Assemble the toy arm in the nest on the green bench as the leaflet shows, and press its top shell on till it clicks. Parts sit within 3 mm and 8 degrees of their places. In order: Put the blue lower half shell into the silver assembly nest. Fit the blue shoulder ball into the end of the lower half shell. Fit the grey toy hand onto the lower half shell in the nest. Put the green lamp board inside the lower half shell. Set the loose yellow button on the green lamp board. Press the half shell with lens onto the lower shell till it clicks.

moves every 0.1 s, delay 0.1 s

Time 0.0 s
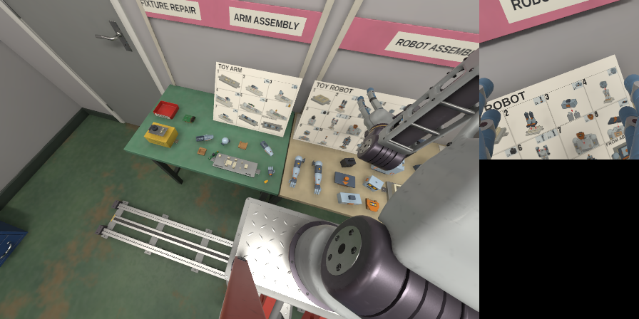C565 R626607351552520583580521445126t518426647i518574647m482574647r482426647e597500304

hold
B500503501
B500510503
B500522506
B500533509
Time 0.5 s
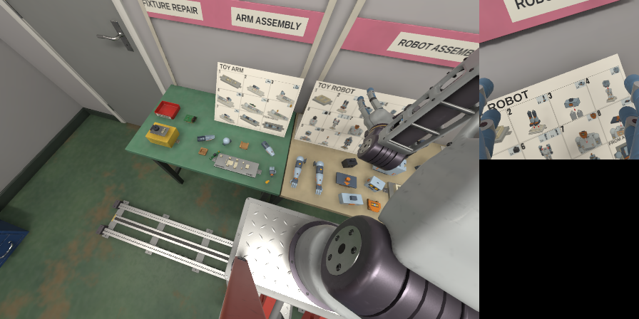C565 R626607351552520583580521445126t518426647i518574647m482574647r482426647e598500303

B500544512
B501553515
B501560518
B502566519
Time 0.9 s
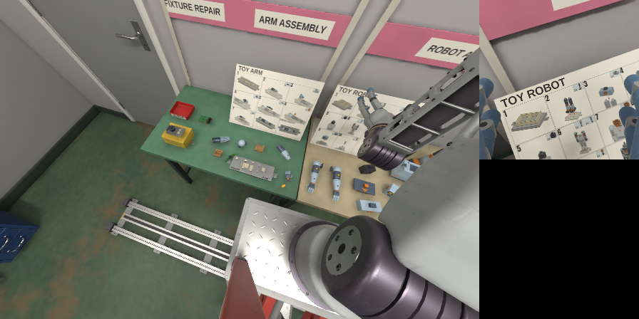C565 R626607351552520583580521445126t518426647i518574647m482574647r482426647e600500302

B503570520
B504573521
B505572521
B507571520
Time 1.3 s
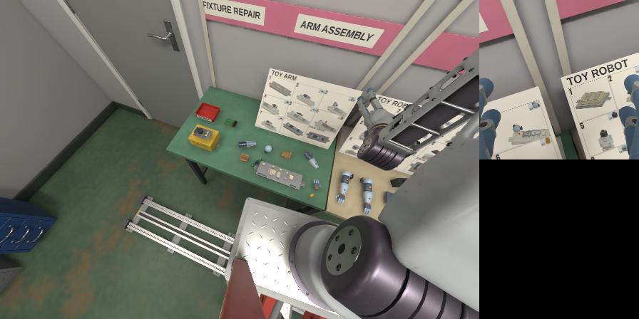C565 R626607351552520583580521445126t518426647i518574647m482574647r482426647e601500302

B507567519
B507562518
B507555516
B507547514
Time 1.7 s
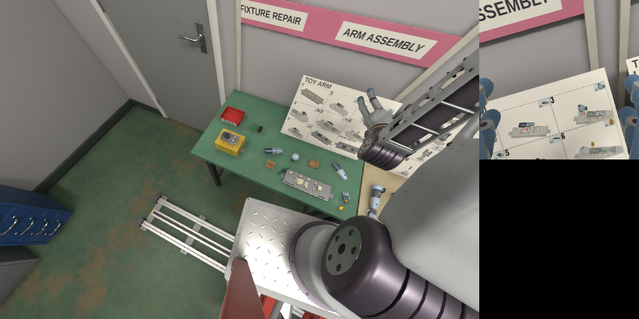C565 R626607351552520583580521444126t518426647i518574647m482574647r482426647e600500302

B506537511
B504527508
B502516505
hold
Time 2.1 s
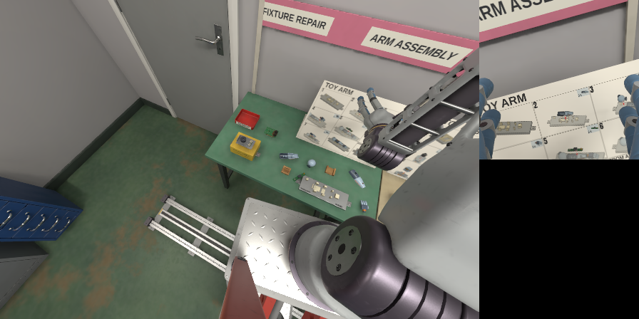C565 R626607351552520583580521444126t518426647i518574647m482574647r482426647e598500303

hold
hold
hold
hold
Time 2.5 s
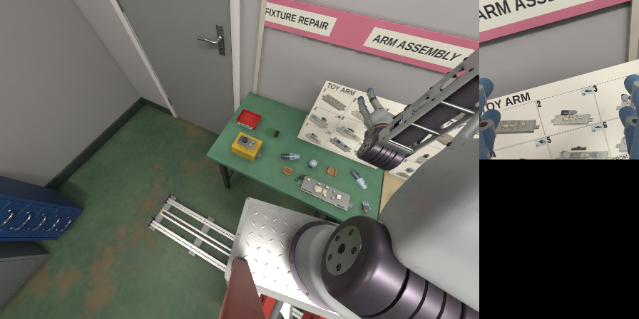C565 R626607351552520583580521445126t518426647i518574647m482574647r482426647e597500304

R500499499
R499493497e497493494
R499484495e492484487
R498475495e488475480
R499473498e485473478
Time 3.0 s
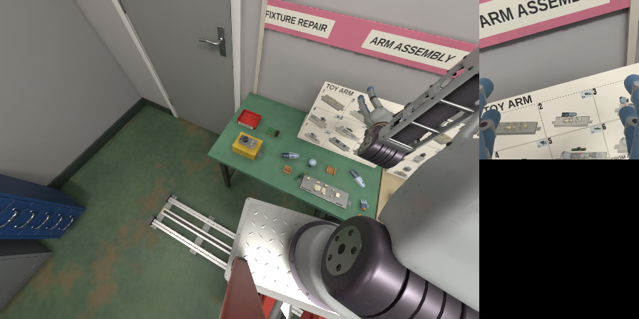C565 R627607354552520583580521445126t518426647i518574647m482574647r482426647e597501305

R499474500e485474478
R500476501e486478479
R501482504e488483482
R502489505e491490487
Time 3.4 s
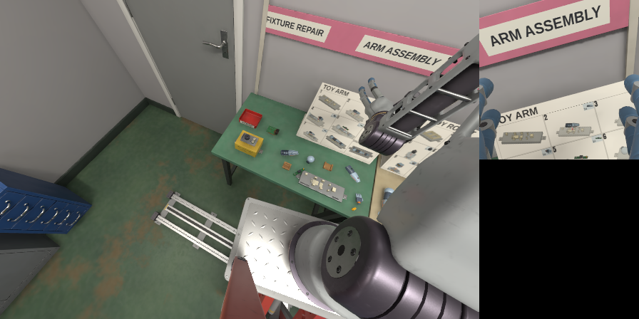C565 R630605363552520583581521445126t518426647i518574647m482574647r482426647e594499305

R502496505
hold
R500501502
hold
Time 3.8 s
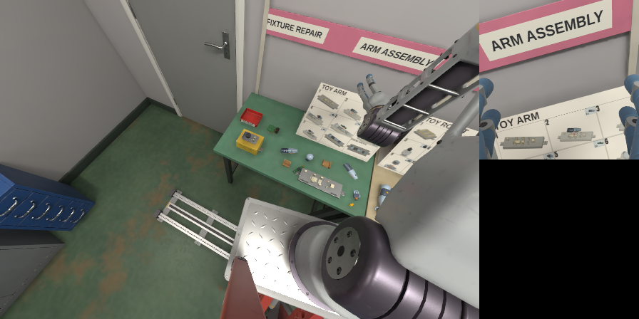C565 R632607369552520583580521445126t518426647i518574647m482574647r482426647e593501307

hold
R492508498499502500500t500502500i500499500m500499500r500501500
R483518496497504501500t500505500i500495500m500495500r500505500
R472531496495508502500t500508500i500492500m500492500r500508500
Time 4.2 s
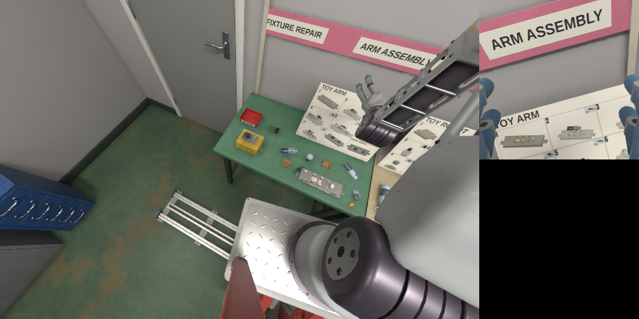C565 R630609369553521582580521443126t518427647i518573647m482573647r482427647e592501308

R466538495493511502500t500510500i500490500m500490500r500510500
R459545495491514503500t500510500i500489500m500489500r500511500
R457548494490518505500t500508500i500489500m500489500r500511500
R455549494489521507500t500506500i500489500m500489500r500511500
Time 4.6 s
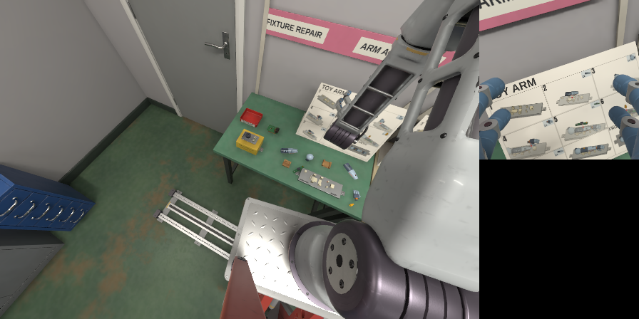C565 R616625366564531570569517429105t518439647i518561647m482561647r482439647e579510320

R455550494488522508500t500505500i500489500m500489500r500511500
R456550494488523510500t500506500i500489500m500489500r500511500
R457551495488523511500t500507500i500489500m500489500r500511500
R457550494490523512500t500508500i500489500m500489500r500511500
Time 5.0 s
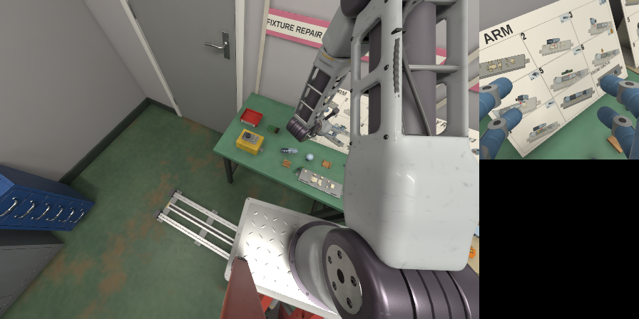C565 R599646363577548542542511410085t518447647i518548647m482548647r482452647e553520331

R457551493491523512500t500508500i500489500m500489500r500511500
R458549492493521512500t500508500i500488500m500488500r500512500
R461546493494518511500t500509500i500494500m500494500r500506500
R466540493496514509500t500508500i500495500m500495500r500505500
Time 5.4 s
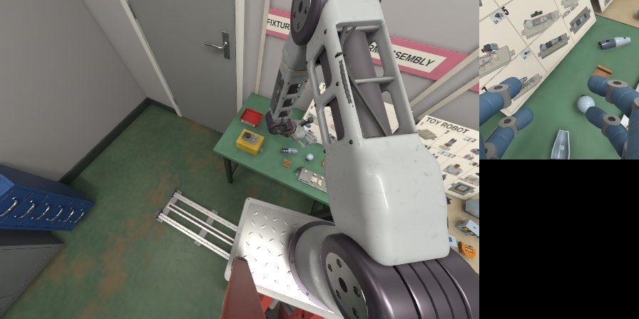C565 R582666360576563513513504401063t518456647i518535647m482535647r482465647e537532336

R470534494497511506500t500509500i500496500m500496500r500504500
R476526494498507504500t500505500
R482519496499504503500t500505500
R491510497t500502499i500497499m500497499r500503499
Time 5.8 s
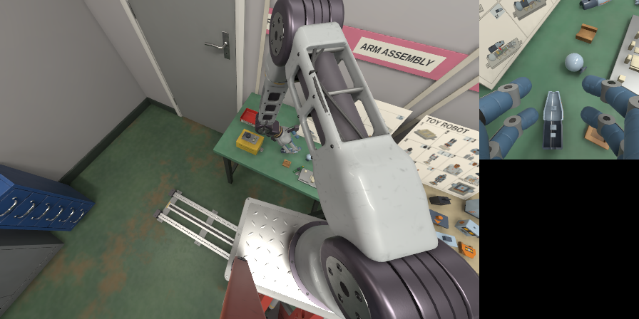C565 R571679357572569500499501400049t518465647i518531647m482531647r482469647e530543338

R497504499t500506499i500491498m500491498r500509498
Rt500502500i500500499m500500499r500500499
Rt500502500i500498500m500498500r500502500
Ri500504501m500504501r500496501
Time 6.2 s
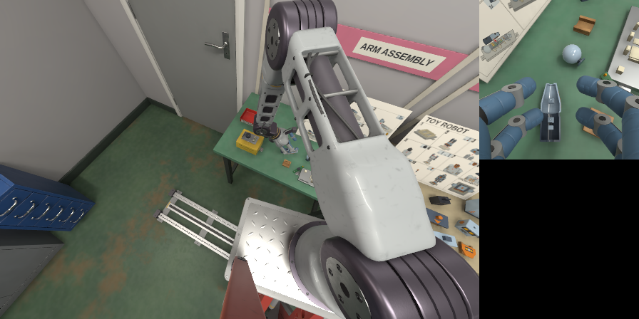C565 R569681357572570500498501400041t518470646i518526646m482526646r482474646e528545338

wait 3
Rr500499500
hold
hold
R500506502
R501513504
R501519505
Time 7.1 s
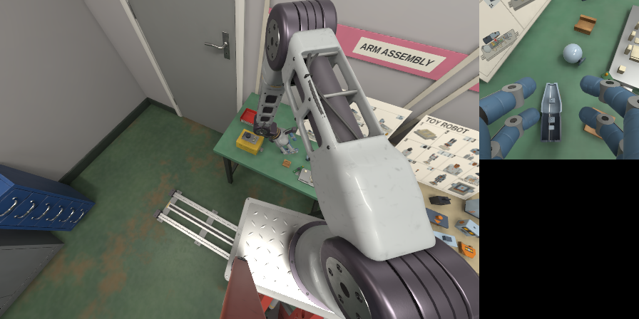C565 R569682357572570500498501400043t518470646i518529647m482529647r482470647e528545338

R501521506
R501523506500501499500
R501523506
R501521504
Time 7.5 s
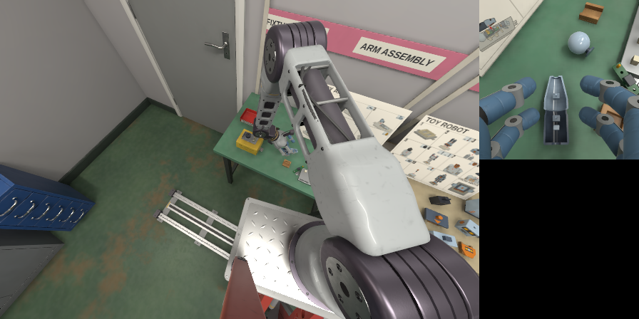C565 R570691360572569499497501400043t518470646i518529647m482529647r482470647e529554340

R500517503
R500514502
R500511501
hold
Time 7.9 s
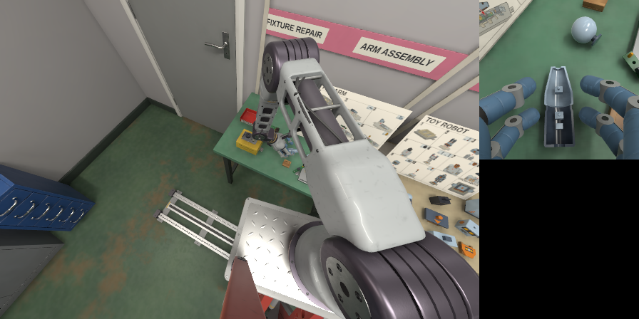C565 R570698361572569499497501400043t518470646i518529647m482529647r482470647e529562340

R500502500
hold
Rt500501500i500498500m500498500r500502500
Rt500505500i500495500m500495500r500505500
hold
Rt500505500i500495500m500495500r500505500
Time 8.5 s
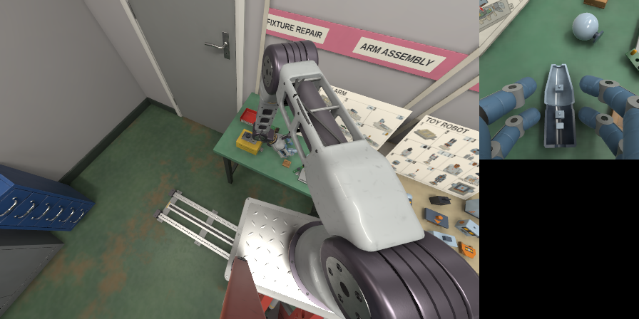C565 R570699361572569499497501400041t518471646i518528647m482528647r482472647e529563340

Rt500505500i500495500m500495500r500505500
Rt500501500i500499500m500499500r500501500
Rt500508497i500488496m500488496r500512496
Rt500515495i500477491m500477491r500523491
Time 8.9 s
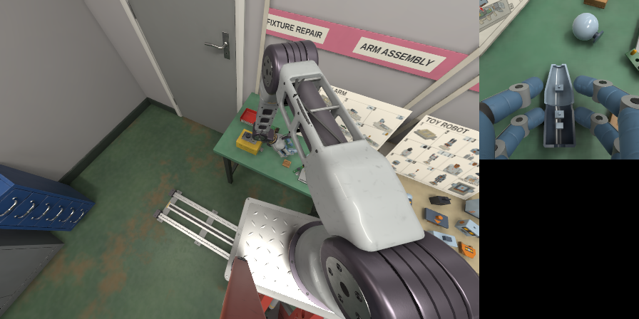C565 R570699361572569499498501400029t518477646i518522647m482523647r482477647e529563340

Rt500519492i500472487m500471487r500529487
Rt500512495i500482492m500474489r500526489
Rt500489505i500517507m500501501r500500501
Rr500499502
